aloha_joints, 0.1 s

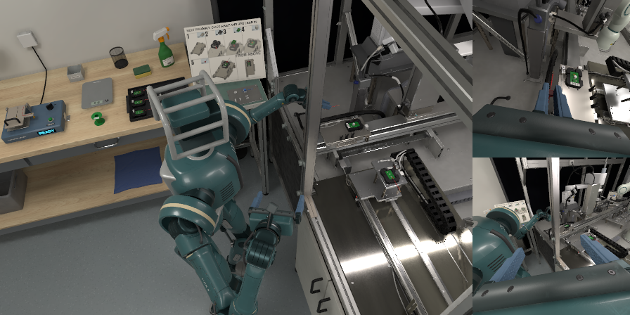R joints 58 42 -2 120 -57 85 -18, 327 -141 432, 3 96 -28, 99 1 15, 110. L joints -13 34 44 122 -148 74 12, 391 569 125, 72 39 -58, 48 -88 0, 11. Torso joints 475. Base. Camera 450 -717 1368, -24 58 -78, 96 27 -9
[-0.229, 0.594, 0.772, 2.126, -2.583, 1.298, 0.205, 0.10, 1.006, 0.736, -0.033, 2.097, -0.998, 1.483, -0.312, 1.00, 0.475, 0.000, 0.000, 0.000]

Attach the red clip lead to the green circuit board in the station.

[-0.092, 0.635, 0.589, 2.038, -2.686, 1.281, 0.281, 0.00, 1.005, 0.736, -0.033, 2.096, -0.997, 1.483, -0.313, 1.00, 0.475, 0.000, 0.000, 0.000]
